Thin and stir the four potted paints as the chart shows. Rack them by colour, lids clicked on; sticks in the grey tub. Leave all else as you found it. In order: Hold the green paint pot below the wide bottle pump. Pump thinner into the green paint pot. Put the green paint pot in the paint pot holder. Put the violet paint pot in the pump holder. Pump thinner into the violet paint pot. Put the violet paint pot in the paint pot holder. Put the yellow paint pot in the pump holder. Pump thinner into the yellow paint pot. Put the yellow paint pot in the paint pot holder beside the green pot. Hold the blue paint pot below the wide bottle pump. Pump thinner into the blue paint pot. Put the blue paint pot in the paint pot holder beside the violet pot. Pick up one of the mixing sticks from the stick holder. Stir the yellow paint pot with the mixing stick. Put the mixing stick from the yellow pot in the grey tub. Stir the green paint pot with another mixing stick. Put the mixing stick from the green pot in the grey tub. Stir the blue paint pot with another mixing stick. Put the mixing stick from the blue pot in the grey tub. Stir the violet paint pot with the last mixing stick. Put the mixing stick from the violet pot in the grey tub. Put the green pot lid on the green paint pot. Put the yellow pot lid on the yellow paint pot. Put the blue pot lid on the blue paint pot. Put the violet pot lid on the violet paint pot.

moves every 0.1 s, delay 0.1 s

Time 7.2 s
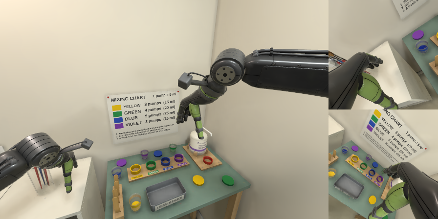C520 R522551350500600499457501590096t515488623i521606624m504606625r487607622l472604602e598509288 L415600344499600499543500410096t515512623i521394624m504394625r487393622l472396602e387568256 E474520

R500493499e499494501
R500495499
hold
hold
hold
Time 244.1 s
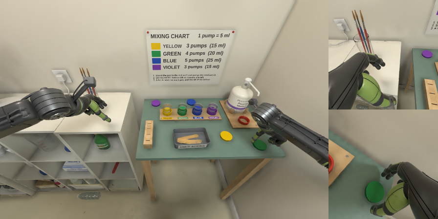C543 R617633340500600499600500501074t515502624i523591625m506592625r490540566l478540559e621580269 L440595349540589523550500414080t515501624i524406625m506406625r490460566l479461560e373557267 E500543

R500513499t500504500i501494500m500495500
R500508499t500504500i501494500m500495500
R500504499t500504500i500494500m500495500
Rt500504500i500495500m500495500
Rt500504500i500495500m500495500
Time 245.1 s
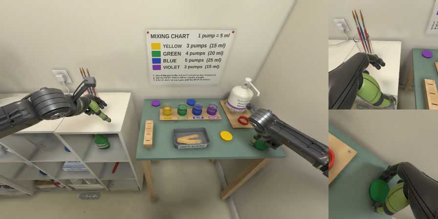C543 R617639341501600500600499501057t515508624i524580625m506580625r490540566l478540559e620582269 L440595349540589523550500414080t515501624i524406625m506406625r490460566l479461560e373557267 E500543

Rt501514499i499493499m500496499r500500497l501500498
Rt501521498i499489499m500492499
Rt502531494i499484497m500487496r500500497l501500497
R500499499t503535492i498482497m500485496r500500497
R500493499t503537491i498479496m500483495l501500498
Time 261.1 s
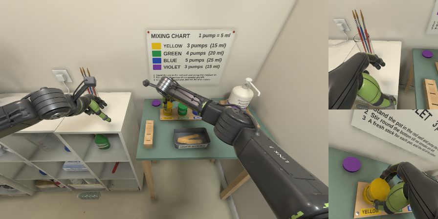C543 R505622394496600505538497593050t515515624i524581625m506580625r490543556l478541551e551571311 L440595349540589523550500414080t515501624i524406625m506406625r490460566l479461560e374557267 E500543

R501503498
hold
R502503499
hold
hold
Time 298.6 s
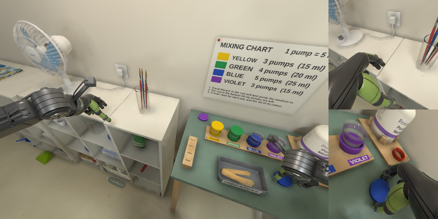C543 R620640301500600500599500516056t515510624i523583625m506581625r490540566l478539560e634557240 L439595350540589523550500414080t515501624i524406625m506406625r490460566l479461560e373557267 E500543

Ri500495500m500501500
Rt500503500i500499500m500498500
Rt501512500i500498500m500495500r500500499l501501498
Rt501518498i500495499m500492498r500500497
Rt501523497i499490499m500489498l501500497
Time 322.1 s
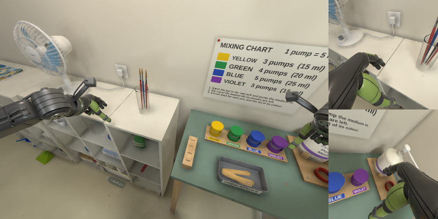C543 R622600318502600501591498542096t515488623i523605625m507606626r490541565l479539559e634551238 L440595350540589523550500414080t515501624i524406625m506406625r490460566l479461560e373557267 E500543

hold
hold
hold
hold
hold
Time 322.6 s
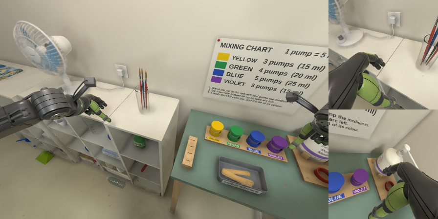C543 R622600318502600500591498542096t515488623i523605625m507606626r490540566l479539559e634551238 L440595350540589523550500414080t515501624i524406625m506406625r490460566l479461560e373557267 E500543

hold
hold
hold
hold
hold
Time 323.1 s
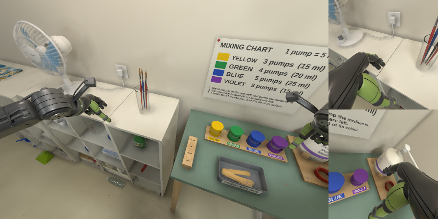C543 R622600318502600500591498542096t515488623i523605625m507606626r490540566l479539559e634551238 L440595350540589523550500414080t515501624i524406625m506406625r490460566l479461560e373557267 E500543

hold
hold
hold
hold
hold
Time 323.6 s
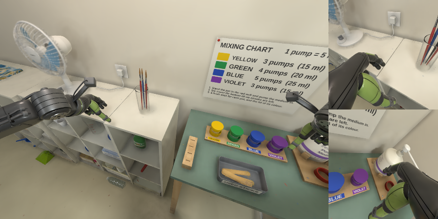C543 R622600318502600500591498542096t515488623i523605625m507606626r490540566l479539559e634551238 L439595350540589523550500414080t515501624i524406625m506406625r490460566l479461560e373557267 E500543

done
